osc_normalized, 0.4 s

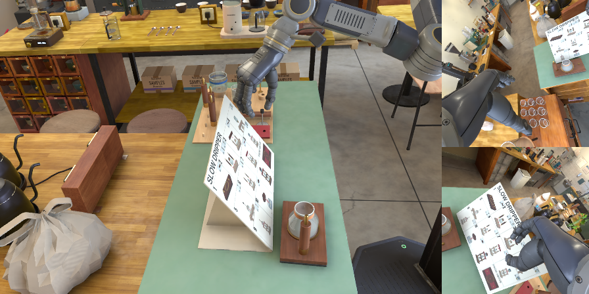R 599 -58 1161, 1 0 -100, 97 26 1, 33, tips 15 22 125, 24 70 125, 6 70 125, -10 40 66, -21 39 60. L 362 369 1348, 0 0 -100, -100 0 0, 96, tips 15 12 123, 21 -106 124, 4 -106 125, -13 -107 122, -28 -104 102. Base. Camera 827 661 1613, -14 -79 -60, -97 24 -8

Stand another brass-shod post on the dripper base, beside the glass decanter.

[0.105, -0.575, 0.061, 0.000, 0.000, 0.000, 0.40, 0.001, 0.005, -0.003, -0.002, 0.004, 0.000, 0.000, 0.001, -0.004, -0.006, -0.002, 0.003, -0.001, 0.000, 0.003, 0.000, 0.000, 0.000, 0.000, 0.000, 0.000, -1.00, 0.000, 0.000, 0.000, 0.000, 0.000, 0.000, 0.000, 0.000, 0.000, 0.000, 0.000, 0.000, 0.000, 0.000, 0.000, 0.000, 0.000, 0.000]
